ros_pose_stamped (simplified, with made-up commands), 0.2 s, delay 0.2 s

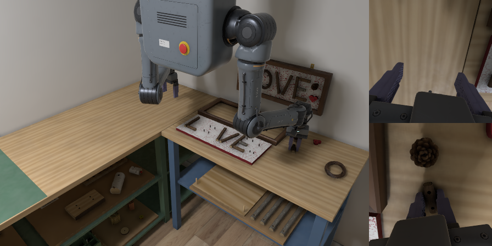R 386 -334 14, 0 0 -100, 33 -94 0, 24. L 286 390 130, 0 0 -100, -14 -99 0, 94. Base. Camera -830 -703 869, 64 57 -52, 65 -76 -2
right_pose: {position: {x: 0.3859, y: -0.3336, z: 0.0138}, orientation: {x: 0.986, y: 0.168, z: 0.000, w: 0.001}}
right_gripper: {position: 0.0239}
left_pose: {position: {x: 0.2856, y: 0.3900, z: 0.1295}, orientation: {x: -0.998, y: 0.070, z: -0.002, w: 0.001}}
left_gripper: {position: 0.0940}
base: {forward: 0.0000, left: 0.0000, turn_left: 0.000}

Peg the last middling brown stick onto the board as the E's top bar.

right_pose: {position: {x: 0.3860, y: -0.3335, z: 0.0207}, orientation: {x: 0.986, y: 0.167, z: 0.000, w: 0.001}}
right_gripper: {position: 0.0000}
base: {forward: -0.0001, left: 0.0001, turn_left: 0.000}
